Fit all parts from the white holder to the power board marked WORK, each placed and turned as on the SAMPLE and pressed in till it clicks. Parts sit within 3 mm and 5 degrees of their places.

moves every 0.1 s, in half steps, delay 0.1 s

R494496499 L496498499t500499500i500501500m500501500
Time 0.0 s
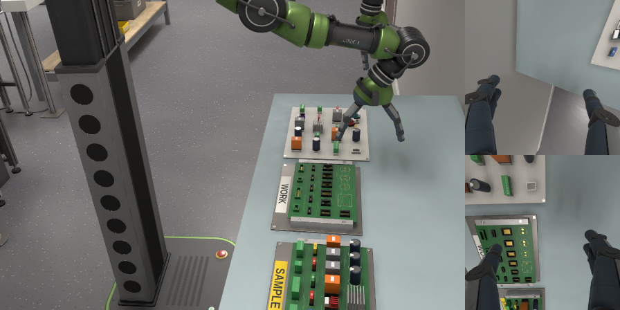C533 R576666520500600500599500489126t500425646i512574647m488574647e511580521 L610654615547588495413548510126t500575645i512426647m488426647e513592626

R501496482499504496500 L493500495500496500500t500491500i500509500m500509500
R510492455498508487500 L488504486498490502500t500488500i500512500m500512500
R519486420498514477500 L482508476497482504500t500489500i500511500m500511500
R522480394497518471500 L477510469497478506500t500489500i500511500m500511500
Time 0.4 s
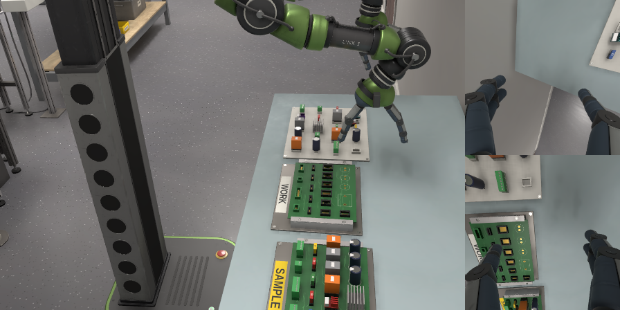C533 R577665515504600499599496486126t500425646i512574647m488574647e511581519 L609655614547588496412547507112t500565646i512436647m488436647e512592626

R517474375496522467500 L472510466497474508500t500489500i500511500m500511500
R510468370494522466500 L470510466497474508500t500489500i500511500m500511500
R500462370492522466500 L467512468497474508500t500489500i500511500m500511500
R493458375492522468500 L467512469499474508500t500489500i500511500m500511500
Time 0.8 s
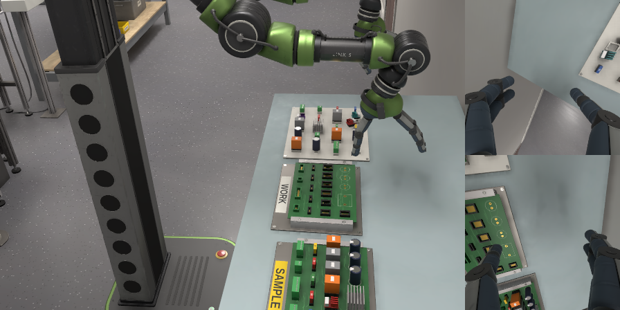C533 R581661494522597495594477474126t500425646i512574647m488574647e502589511 L605657608544590501410544492086t500552646i512449647m488449647e511593624

R482454377490522468500 L465512469499476508500t500489500i500511500m500511500
R474450379490522468500 L465510469498476510500t500489500i500511500m500511500
R465446384487522469500 L463512471498476510500t500489500i500512500m500512500
R458442388487522471500 L463510471498474510500t500488500i500512500m500512500
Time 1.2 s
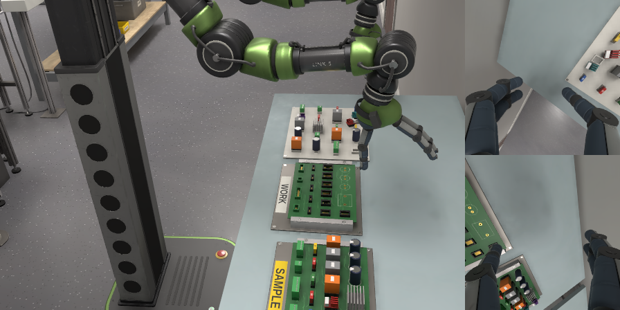C533 R578652470541590485582456463126t500425646i512574647m488574647e488598504 L599660602538592507410538477056t500537646i512464647m488464647e509594621

R449438393485522471500 L460512472500474512500t500488500i500512500m500512500
R442434398485520473500 L460510472500476512500t500498499i500502499m500502499
R434432404483520472500 L456510472500476512500t500490497i500508498m500508498
R429430410482520474500 L456510472500476512500t500495500i500505500m500505500
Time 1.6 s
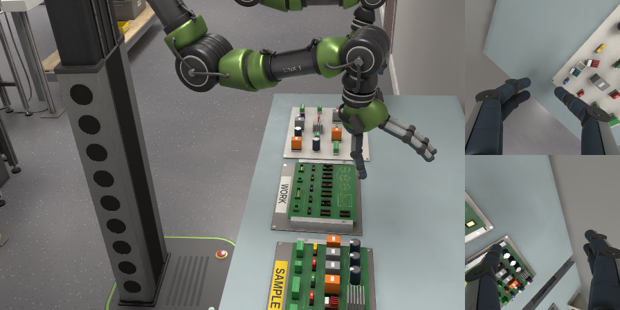C533 R568640451553580471568440458126t500425646i512574647m488574647e477604501 L592662597529595512413532464037t500527645i512474646m488474646e507595619

R422428416482520474500 L454508473502476513500i500504501m500504501
R417426423482520476500 L454508473502476513500t500498500i500502500m500502500
R413424431482520476500 L452508473501478514500t500487496i500510497m500510497
R410424438482520478500 L452508475501478514500t500499500i500501500m500501500
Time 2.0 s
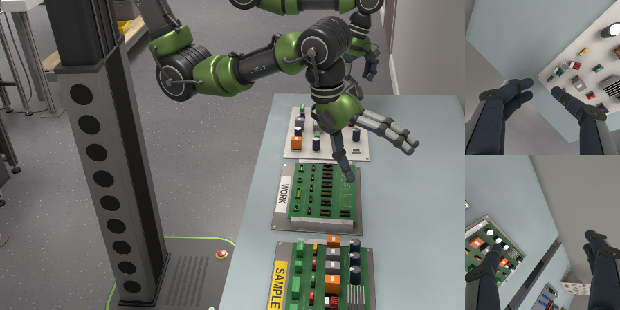C533 R555628437559568457553427458126t500425646i512574647m488574647e466609502 L584664592520596517417526451022t500519644i512480646m488480646e505597617

R404422446482520478500 L452506475503478515500t500503501
R401420453479520480500 L449506476505478515500
R399418461479520480500 L449504476505478515500
R398418467479520482500 L447504476505478515500
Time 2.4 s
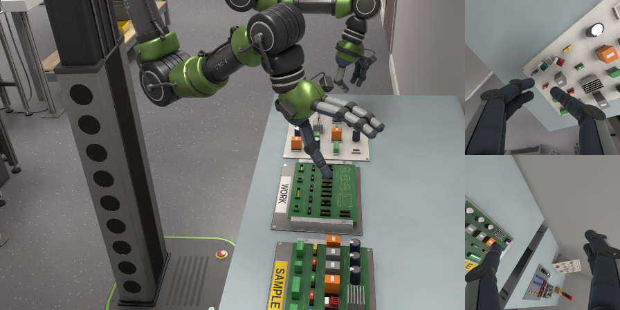C533 R540616428561556445541417461126t500425646i512574647m488574647e459611503 L576665588510597521421521443025t500521645i512479647m488479647e503597615

R403422474481518482500 L453502479504480513500
R412430482482516487500 L459502482504484513500
R434448492486512489500 L472500489502490509500
R464470497 L485500495
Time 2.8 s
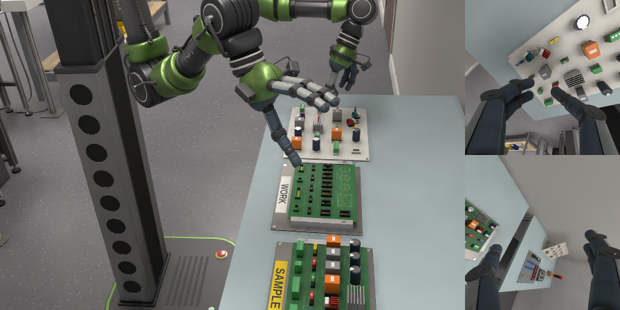C533 R524602423560544433529410467126t500425646i512574647m488574647e451614507 L568666585500597525426517434026t500522645i512479647m488479647e501598614

L494500499500498502500
L498500502
hold
hold
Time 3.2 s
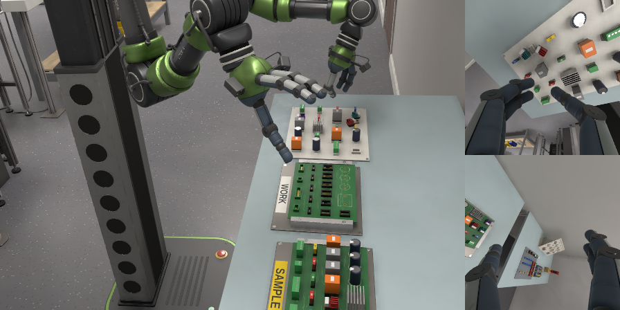C533 R522600423559541431526409469126t500425646i512574647m488574647e449614509 L567666584498597525427516433026t500522645i512479647m488479647e501598613

hold
R495498503
R495496505 L495496505
R495496505
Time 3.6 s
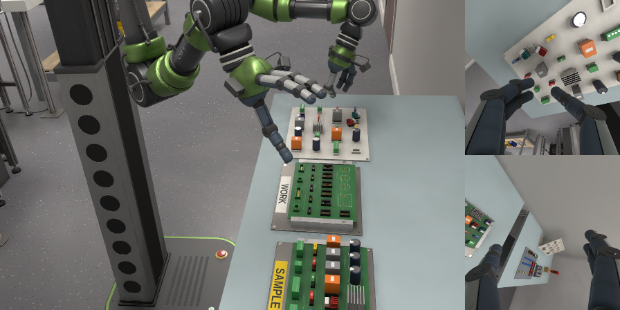C533 R521600423559541431526409469126t500425646i512574647m488574647e449614509 L567666584498597525427516433026t500522645i512479647m488479647e501598613

hold
hold
hold
B503502497
B512508489
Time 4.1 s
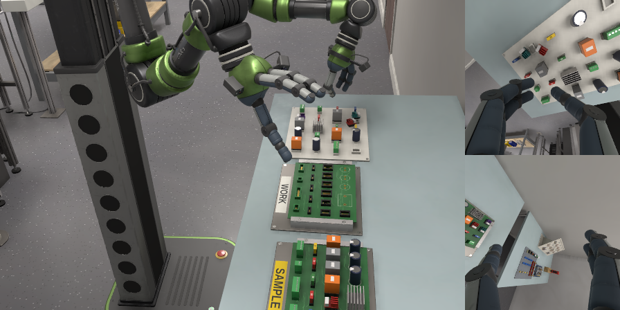C533 R521600423559541431526409469126t500425646i512574647m488574647e449614509 L567665584498597525427516433026t500522645i512479647m488479647e501599614

B524515478
B531519472
B528518474
B517512484
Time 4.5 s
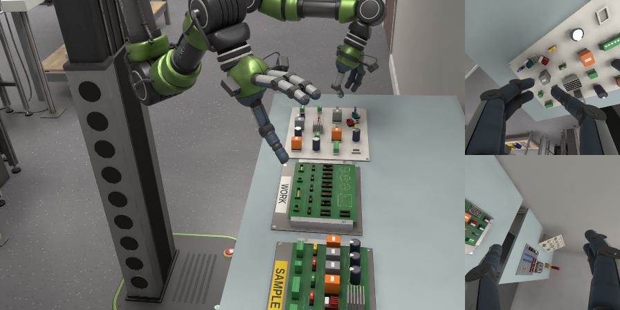C533 R521600422555541427524409467126t500425646i512574647m488574647e456614513 L577665580500597525423516438026t500522645i512479647m488479647e515598614

hold
hold
hold
hold
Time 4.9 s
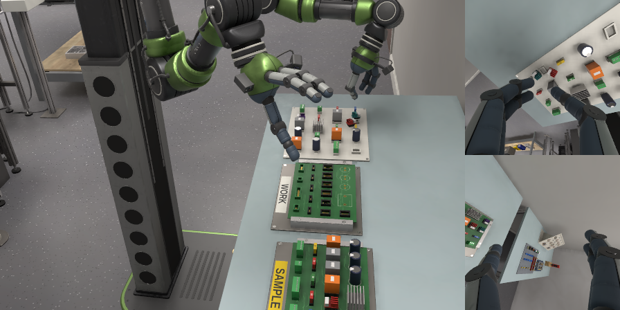C533 R523600423553541426524409467126t500425646i512574647m488574647e457614514 L581666580499597525422515439026t500522645i512479647m488479647e516599614

hold
hold
hold
hold
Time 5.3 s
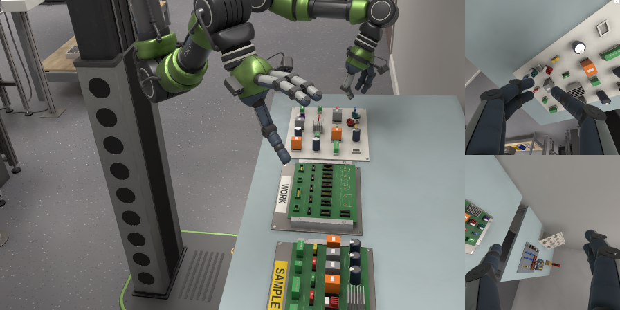C533 R521600422553541426524409467126t500425646i512574647m488574647e457614513 L580665579500597525422516440026t500522645i512479647m488479647e517598613

hold
hold
hold
hold
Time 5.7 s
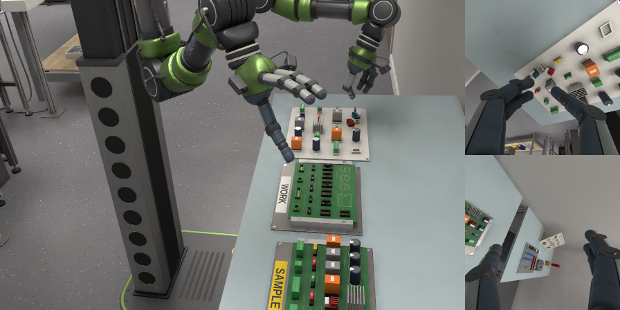C533 R521600422553541426524409467126t500425646i512574647m488574647e457614514 L580665579500597525422516440026t500522645i512479647m488479647e516599614

L502502502
R501508504e502510498 L502510502e502508498
R499520504e500524500 L499522504e502522500
R495530503e500534498 L497530504e502534500
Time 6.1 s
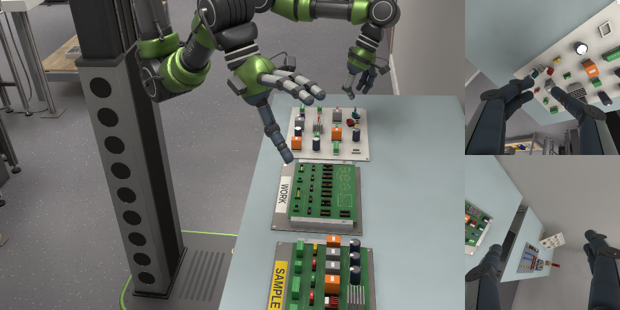C533 R522600422553541426524409467126t500425646i512574647m488574647e457614513 L580666579500597525422516440026t500522645i512479647m488479647e517599613

R496526501e502530498 L495526503e502530500
hold
L498504502
hold
